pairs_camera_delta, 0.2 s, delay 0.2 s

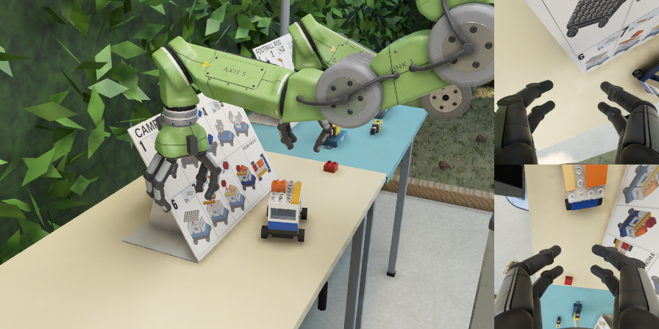R 137 -53 1284, 3 87 48, -96 -11 26, 46, tips 19 -31 147, 18 31 147, -18 31 147, -18 -30 147. L -120 59 1028, -2 91 42, 84 -22 50, 71, tips 18 43 146, 18 -43 145, -18 -43 145, -18 43 145. Base. Camera 629, 0 -92 -40

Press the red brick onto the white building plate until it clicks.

R: position x=+43 y=-23 z=+85 rotation rx=-5.6 ry=+3.5 rz=+3.7 grip=+1 thumb thumb_x=+0 thumb_y=+0 thumb_z=+0 index index_x=+0 index_y=+0 index_z=+0 middle middle_x=+0 middle_y=+1 middle_z=+0 ring ring_x=+0 ring_y=+0 ring_z=+0 | L: position x=+0 y=+0 z=+0 thumb thumb_x=+0 thumb_y=+0 thumb_z=+0 index index_x=+0 index_y=+0 index_z=+0 middle middle_x=+0 middle_y=+0 middle_z=+1 ring ring_x=+0 ring_y=+0 ring_z=+0 | base forward=+0 left=+0 turn_left=+0.0
